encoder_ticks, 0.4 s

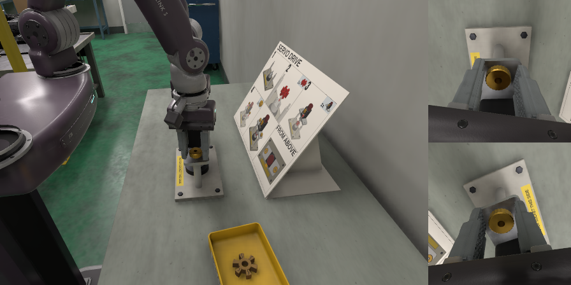R joints -22 21 33 101 0 26 -54, 386 -60 122, -1 -1 -100, -97 24 1, 38. L joints -16 21 31 104 0 24 -88, 392 96 123, 0 0 -100, 97 -24 0, 38. Torso joints 788. Base. Camera 378 -579 489, 8 83 -55, 99 -12 -4
1801,2285,2420,3200,2045,2341,1431,38,1870,2284,2402,3235,2049,2319,1046,38,788,0,0,2048

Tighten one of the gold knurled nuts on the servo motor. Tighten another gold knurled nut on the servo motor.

1801,2294,2414,3188,2042,2350,818,38,1863,2275,2409,3242,2042,2316,1673,38,788,0,0,2048
